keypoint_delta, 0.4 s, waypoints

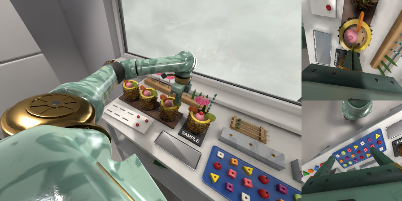R 352 316 -15, 0 100 1, -62 -1 78, 110. L 141 409 446, 1 100 0, 58 -1 81, 4. Base. Head 52 42. Camera 568, 0 68 74, 100 0 0

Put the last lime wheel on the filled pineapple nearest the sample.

R500500500 L500508500508500510494501491 E499500
